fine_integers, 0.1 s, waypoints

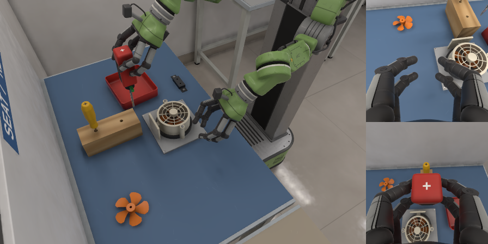R 690 93 288, 71 -2 -71, -2 -100 1, 35, tips 18 -26 146, 18 26 146, -18 25 146, -18 -26 146. L 546 284 130, 67 -13 -73, -18 -98 1, 37, tips 18 28 146, 18 -26 146, -18 -26 146, -18 25 146. Base. Camera 819 655 747, -30 -54 -79, -88 48 1
68973,9336,28750,28869,-288,11953,3508,1845,-2554,14570,1842,2554,14580,-1842,2525,14568,-1842,-2587,14583,54645,28372,13003,28490,-2582,11151,3724,1839,2753,14600,1842,-2571,14600,-1842,-2570,14600,-1842,2537,14605,0,0,0

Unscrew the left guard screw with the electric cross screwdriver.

64039,15139,27960,28873,-291,11960,2023,1843,312,13249,1842,-1687,12318,-1842,-1609,12316,-1842,1694,12332,54521,28425,12883,28571,-2533,11025,4144,1839,2931,14657,1842,-2904,14679,-1842,-2903,14679,-1842,2867,14680,-49,-47,-12
